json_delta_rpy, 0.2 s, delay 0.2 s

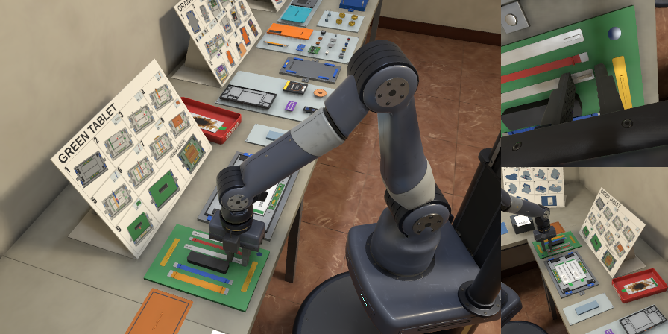R 455 -11 800, 0 0 -100, -87 49 0, 25. Camera 540 625 1673, -13 -72 -68, -98 18 0

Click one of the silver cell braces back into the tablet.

{"arm": {"grip": 0.00}}
